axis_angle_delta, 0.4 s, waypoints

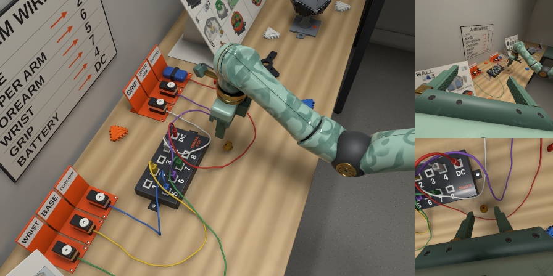R 595 -291 89, 12 0 -99, -3 -100 0, 44. L 454 296 404, 65 -72 -24, -76 -63 -18, 110. Base. Camera 392 231 826, 25 -52 -82, -92 -39 -4

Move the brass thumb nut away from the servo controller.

right position: -0.5 0.4 -2.9; rotation: -0.01 1.00 -0.01 15.2
left position: 0.0 0.0 0.0
base: 0.0 0.0 0.0
